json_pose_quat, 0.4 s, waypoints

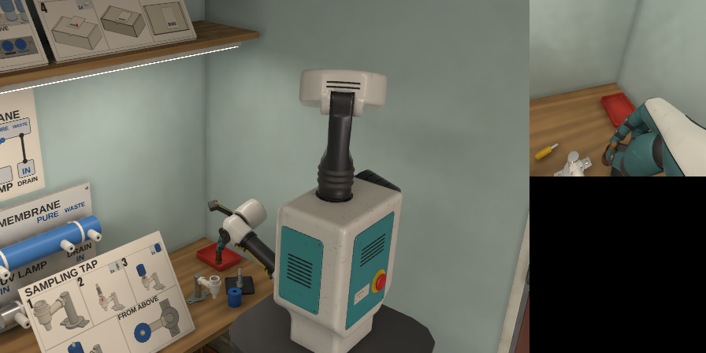R 551 -286 962, 34 22 -92, 63 -77 4, 0, tips 15 37 124, 17 56 126, 6 44 68, -10 40 61, -21 39 55. Base. Camera -558 873 1902, 58 -71 -40, -77 -64 3
{"arm": {"position": [0.551, -0.286, 0.962], "rotation": [0.049, -0.920, -0.334, -0.200], "gripper": 0.000, "thumb": [0.015, 0.037, 0.124], "index": [0.017, 0.056, 0.126], "middle": [0.006, 0.044, 0.068], "ring": [-0.010, 0.040, 0.061], "little": [-0.021, 0.039, 0.055]}, "base": [0.000, 0.000, 0.000]}

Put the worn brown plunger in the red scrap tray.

{"arm": {"position": [0.603, -0.379, 0.932], "rotation": [0.019, -0.956, -0.207, -0.207], "gripper": 0.001, "thumb": [0.017, 0.051, 0.119], "index": [0.019, 0.042, 0.120], "middle": [0.006, 0.044, 0.064], "ring": [-0.010, 0.041, 0.057], "little": [-0.021, 0.040, 0.052]}, "base": [0.000, -0.001, 0.000]}
